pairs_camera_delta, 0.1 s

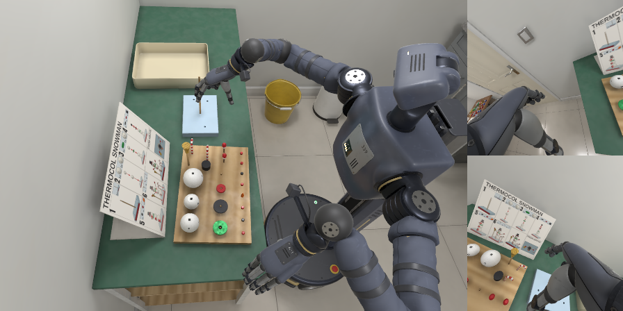R -66 -196 1048, -11 65 75, -99 -10 -5, 96, tips 15 -12 123, 23 106 124, 6 106 125, -10 40 66, -21 39 60. L 83 263 721, -7 54 84, 87 -37 31, 96, tips 15 12 123, 21 -106 124, 4 -106 125, -13 -107 122, -28 -104 102. Base. Camera 1090, 7 -54 -84

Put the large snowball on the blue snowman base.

R: position x=-20 y=+52 z=+0 rotation rx=-5.5 ry=+1.8 rz=+5.5 thumb thumb_x=+0 thumb_y=+0 thumb_z=+0 index index_x=-1 index_y=+0 index_z=+0 middle middle_x=-1 middle_y=+0 middle_z=+0 ring ring_x=+0 ring_y=+0 ring_z=+0 little little_x=+0 little_y=+0 little_z=+0 | L: position x=+0 y=+0 z=+0 | base forward=+0 left=+0 turn_left=+0.0
